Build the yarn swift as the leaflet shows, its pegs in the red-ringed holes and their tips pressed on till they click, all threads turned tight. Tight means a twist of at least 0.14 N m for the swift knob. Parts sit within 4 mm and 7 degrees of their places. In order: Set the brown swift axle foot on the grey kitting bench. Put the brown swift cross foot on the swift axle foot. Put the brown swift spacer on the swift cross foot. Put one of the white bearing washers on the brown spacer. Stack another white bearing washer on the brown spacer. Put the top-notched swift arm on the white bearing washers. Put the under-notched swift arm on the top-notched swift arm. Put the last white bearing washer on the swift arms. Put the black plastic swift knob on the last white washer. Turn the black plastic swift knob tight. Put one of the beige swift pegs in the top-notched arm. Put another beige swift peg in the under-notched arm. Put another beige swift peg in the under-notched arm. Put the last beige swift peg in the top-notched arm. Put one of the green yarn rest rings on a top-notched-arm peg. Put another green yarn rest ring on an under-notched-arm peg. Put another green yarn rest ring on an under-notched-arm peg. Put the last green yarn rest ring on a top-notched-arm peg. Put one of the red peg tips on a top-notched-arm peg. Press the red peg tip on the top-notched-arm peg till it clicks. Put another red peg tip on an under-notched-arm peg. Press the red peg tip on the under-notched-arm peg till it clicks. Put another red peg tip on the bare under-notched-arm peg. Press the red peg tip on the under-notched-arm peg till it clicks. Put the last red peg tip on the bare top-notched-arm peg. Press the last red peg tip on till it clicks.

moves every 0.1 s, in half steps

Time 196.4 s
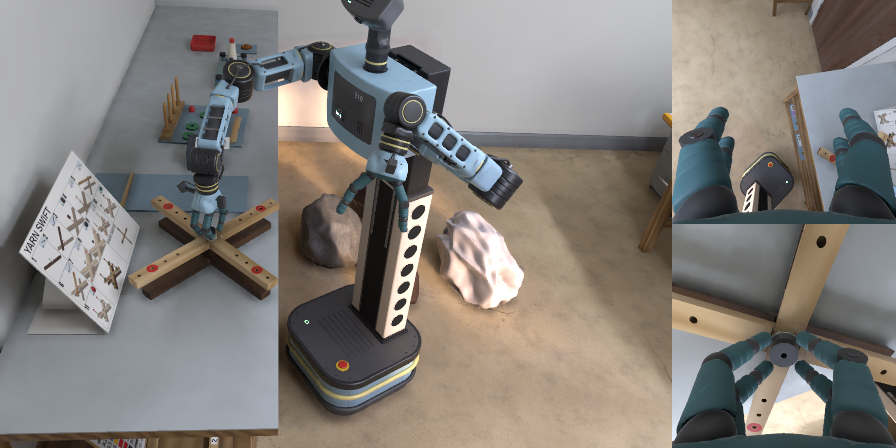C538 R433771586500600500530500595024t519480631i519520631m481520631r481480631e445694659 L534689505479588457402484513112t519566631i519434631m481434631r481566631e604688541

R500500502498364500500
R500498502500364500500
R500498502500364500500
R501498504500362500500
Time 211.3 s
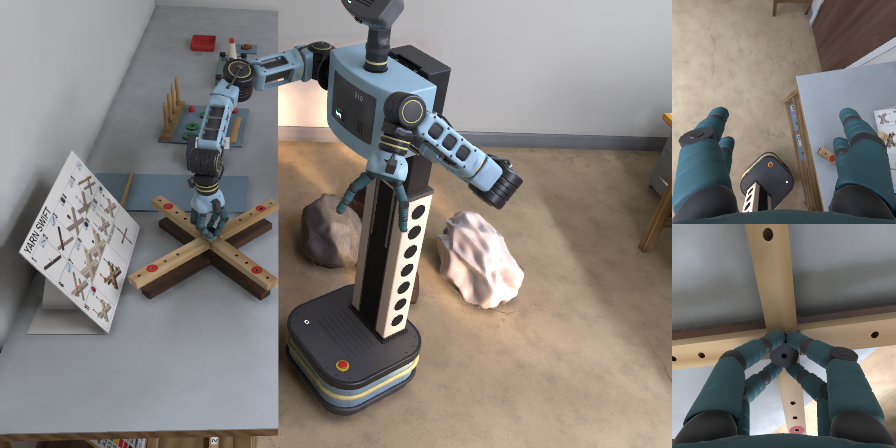C538 R433771586500600500581500559001t520493631i519511630m481509631r481490630e445694659 L534689505479588457402484513112t519566631i519434631m481434631r481566631e604688541

R502500502500636500500
R501500504500638500500
R501498504500638500500
R501498504500636500500
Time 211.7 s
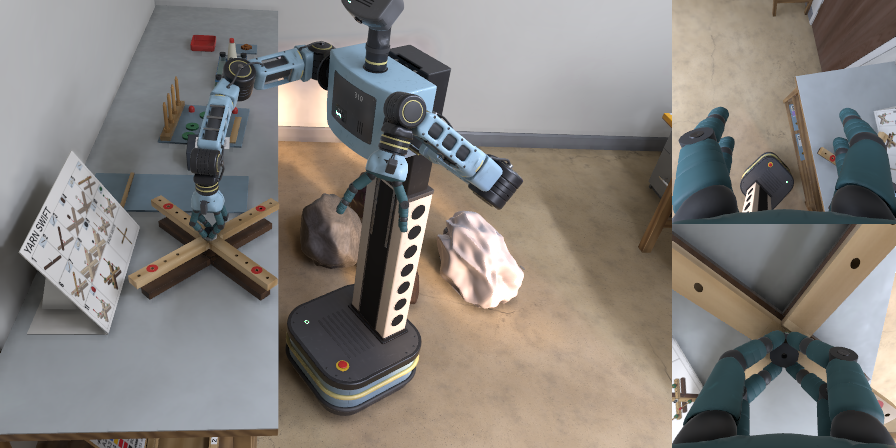C538 R433771586500600500599500485001t520493631i519511630m481509631r481490630e445693659 L534689505479588457402484513112t519566631i519434631m481434631r481566631e604688541

R502498502500636500500e506490491
R502500502500636500500
R502500502500636500500
R500500502500632500500
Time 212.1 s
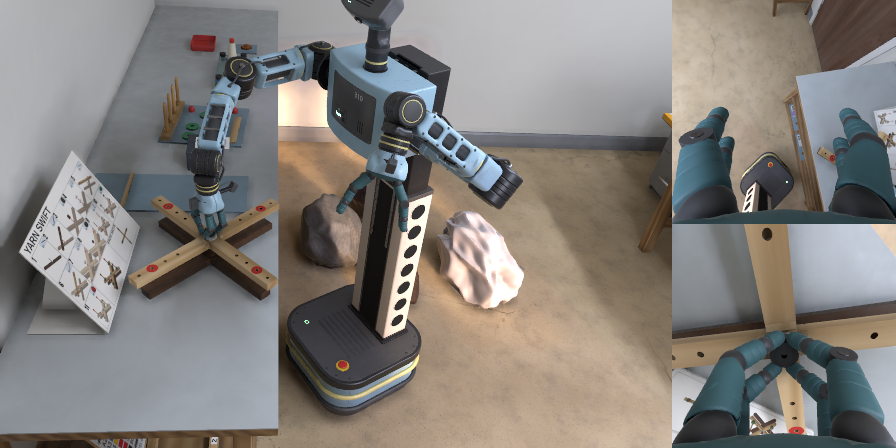C538 R433772586500600500560500420001t520493631i519511630m481509631r481490630e446691658 L534689505479588456402484513112t519566631i519434631m481434631r481566631e604688541

R499498504500608500500
R499498504500580500500
R499500504500546500500
hold
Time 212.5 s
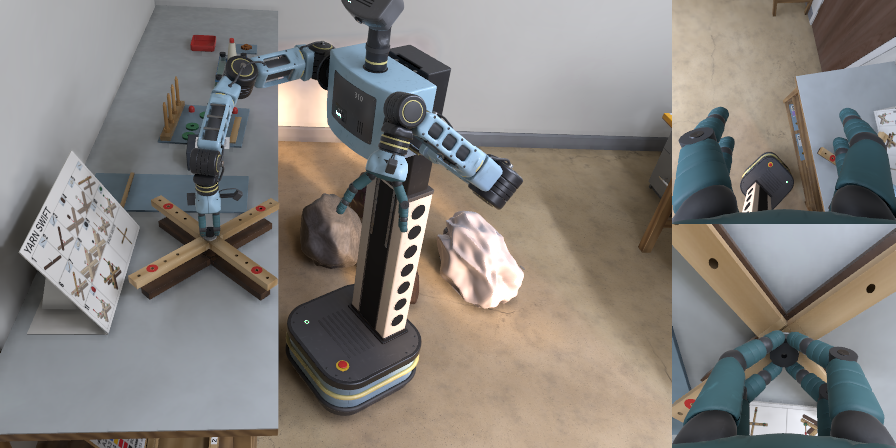C538 R433772586500600501520501402001t520493631i519511630m481509631r481490630e446691657 L534689505479588457402484513112t519566631i519434631m481434631r481566631e604688541

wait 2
R502498502
hold
Rt499507496i500492496m500489494r500509496
Rt499499499i500498499m500497498r500501499
Rt499490500i500506500m500507499r500493500
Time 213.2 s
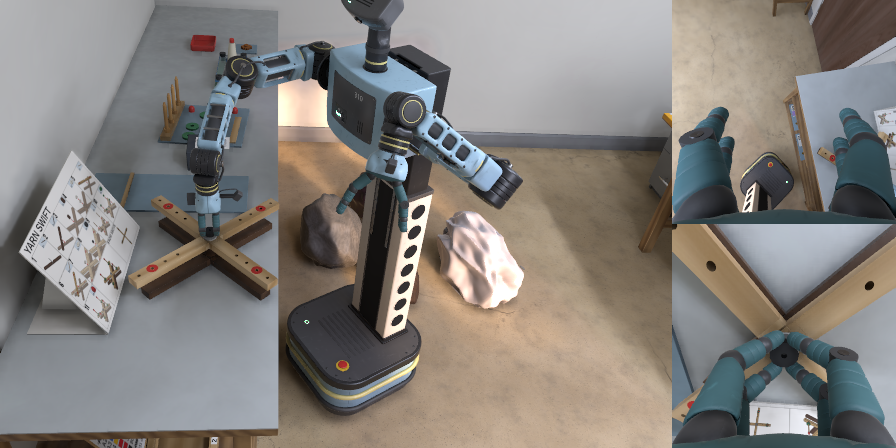C538 R433772586500600501519501402002t520492631i519511630m481509631r481490630e446690657 L534689505479588457402484513112t519566631i519434631m481434631r481566631e604688541

Rt499488500i500509501m500511500r500490501
Rt499488500i500510501m500511500r500490501
Rt499491500i500507501m500510500
Rt499497500i500503500m500504500r500497500
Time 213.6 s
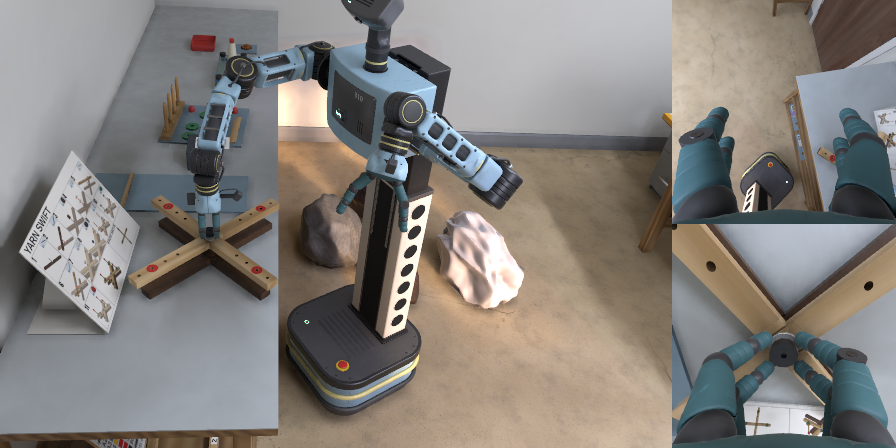C538 R433771586500600501519501402024t519479631i519520631m481520631r481480631e446690657 L534689505479588457402484513112t519566631i519434631m481434631r481566631e604688541

Rt500500501m500500501
R499500504500492500500t500502500i500499500m500498500r500501500
R499500504500478500500
R502500502498450500500t500501500m500499500
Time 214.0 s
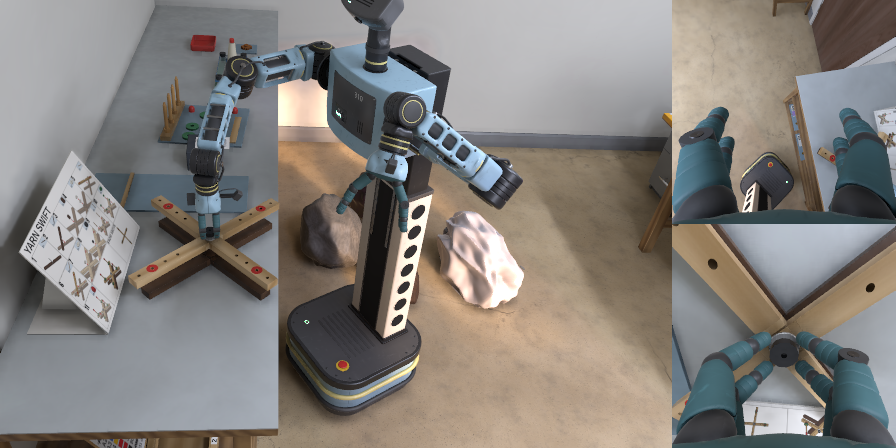C538 R433772586500600501523501403024t518480631i519520631m481520631r481480631e446691657 L534689505479588457402484513112t519566631i519434631m481434631r481566631e604688541

R502498502498414500500
R502498502500386500500
R499498504500372500500
R501498504500366500500
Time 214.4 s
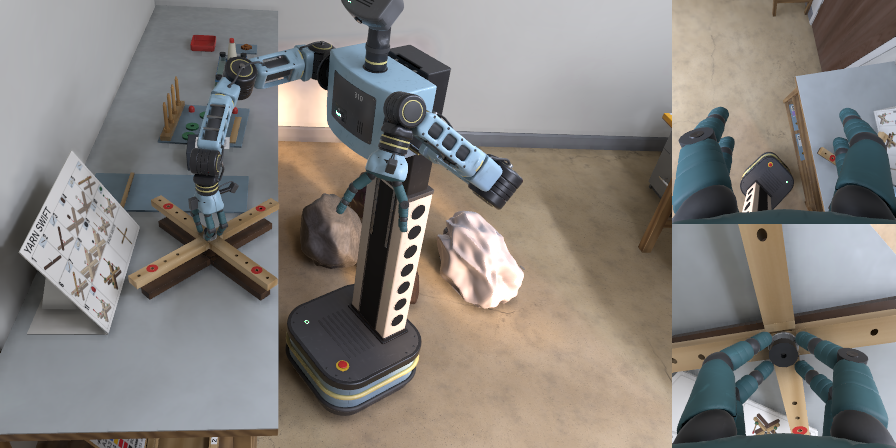C538 R433771586500600500571500430023t518480631i519520631m481520631r481480631e446692658 L534689505479588457402484513112t519566631i519434631m481434631r481566631e604688541

R501500504500364500500
R502500502500364500500
R502500502500364500500
R500498502500364500500
